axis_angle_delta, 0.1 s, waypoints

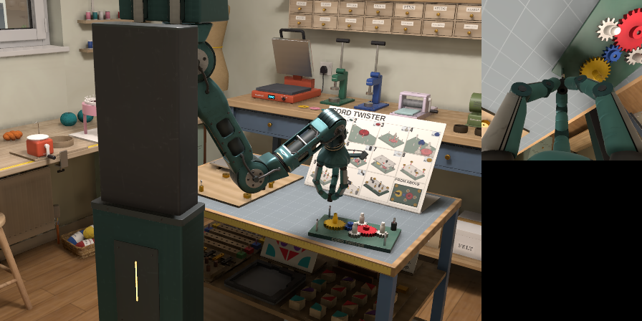R 413 -289 84, 0 1 -100, -100 -2 0, 10, tips 0 -11 152, 12 7 151, -13 7 152. Base. Camera -1104 -643 651, 88 37 -29, 40 -92 2

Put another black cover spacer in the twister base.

position: -0.1 -0.2 -0.8; rotation: -0.99 0.09 -0.05 0.4; gripper: 0.0; thumb: 0.0 1.0 -0.5; index: -1.3 -0.6 -0.7; middle: 1.5 -0.9 -0.9
base: 0.0 0.0 0.0
